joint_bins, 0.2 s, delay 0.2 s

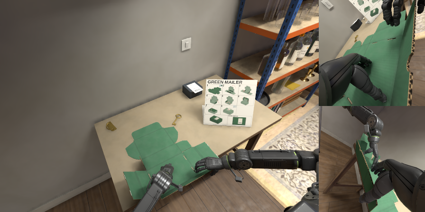R joints 24 67 -57 120 69 -17 -16, 416 -148 828, 21 31 -93, 53 76 37, 70, tips 13 -2 105, 18 80 105, 3 81 105, -10 81 102, -23 80 90. L joints 46 29 -71 100 35 -57 27, 494 7 793, 1 -1 -100, -75 66 -2, 81, tips 13 11 103, 18 -89 104, 3 -89 105, -11 -90 102, -23 -85 87. Torso joints 713. Base. Camera 145 184 1672, 67 -30 -68, -47 -88 -8

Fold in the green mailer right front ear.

133 126 127 125 135 126 123 222 128 128 128 128 128 128 128 128 128 128 128 128 128 128 128 128 128 128 128 128 128 128 255 128 128 128 128 128 128 128 128 128 128 128 128 128 128 128 128 128 128 128
